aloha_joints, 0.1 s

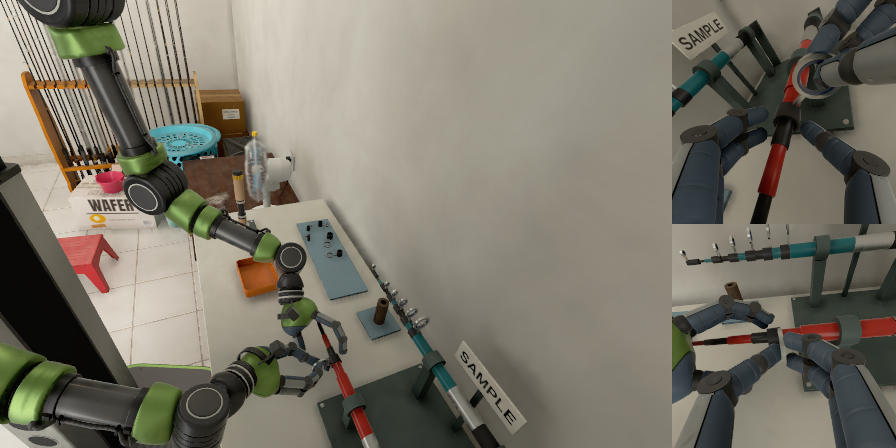R joints 3 -13 92 74 -66 12, 524 -94 118, 84 35 -42, 38 -92 0, 0, tips 0 -9 144, 12 7 146, -12 7 146. L joints -14 4 70 58 -63 -19, 564 -47 83, 71 -64 -29, -67 -48 -56, 31, tips 0 25 145, 12 -23 147, -12 -23 147. Torso joints 707. Base. Camera 512 -446 747, 5 79 -61, 100 0 9
[-0.236, 0.069, 1.225, 1.006, -1.107, -0.329, 0.25, 0.000, 0.025, 0.145, 0.012, -0.023, 0.147, -0.012, -0.023, 0.147, 0.054, -0.223, 1.597, 1.300, -1.150, 0.210, 0.00, 0.000, -0.009, 0.144, 0.012, 0.007, 0.146, -0.012, 0.007, 0.146, 0.707, 0.000, 0.000, 0.000]

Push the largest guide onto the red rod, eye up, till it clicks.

[-0.265, 0.035, 1.240, 0.970, -0.968, -0.451, 0.25, 0.000, 0.025, 0.145, 0.012, -0.023, 0.147, -0.012, -0.024, 0.147, 0.008, -0.197, 1.708, 1.102, -1.196, 0.531, 0.00, 0.000, -0.003, 0.142, 0.012, 0.003, 0.144, -0.012, 0.002, 0.144, 0.707, 0.000, 0.000, 0.000]
